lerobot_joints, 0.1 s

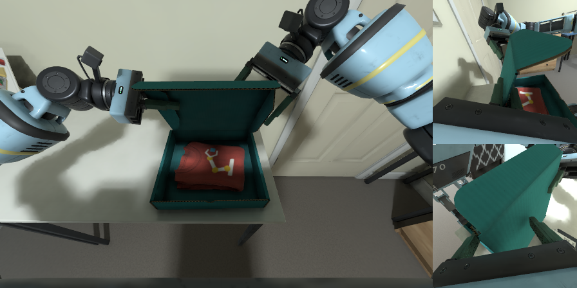R joints 122 30 -65 79 129 -96 -87, 521 -78 228, -41 61 -67, 63 72 28, 101. L joints 102 53 -58 107 135 -45 -79, 535 99 229, 10 -98 -19, -90 -1 -43, 9. Torso joints 275. Base. Head 0 49. Camera 232 0 422, 66 0 -75, 0 -100 0
{"right_j1.pos": 122.1, "right_j2.pos": 29.8, "right_j3.pos": -65.3, "right_j4.pos": 78.6, "right_j5.pos": 128.7, "right_j6.pos": -95.7, "right_j7.pos": -87.1, "right_grip.pos": 92, "left_j1.pos": 101.8, "left_j2.pos": 53.2, "left_j3.pos": -57.7, "left_j4.pos": 106.6, "left_j5.pos": 134.7, "left_j6.pos": -45.1, "left_j7.pos": -78.7, "left_grip.pos": 8, "t1.pos": 274.7, "forward.pos": 0.0, "left.pos": 0.0, "turn_left.pos": 0.0, "pan.pos": 0.0, "tilt.pos": 48.7}

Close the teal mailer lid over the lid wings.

{"right_j1.pos": 121.3, "right_j2.pos": 30.7, "right_j3.pos": -65.0, "right_j4.pos": 81.0, "right_j5.pos": 128.0, "right_j6.pos": -94.4, "right_j7.pos": -87.4, "right_grip.pos": 89, "left_j1.pos": 100.6, "left_j2.pos": 53.4, "left_j3.pos": -56.9, "left_j4.pos": 107.4, "left_j5.pos": 134.4, "left_j6.pos": -44.8, "left_j7.pos": -80.9, "left_grip.pos": 5, "t1.pos": 275.9, "forward.pos": 0.0, "left.pos": 0.0, "turn_left.pos": 0.0, "pan.pos": -0.1, "tilt.pos": 48.7}
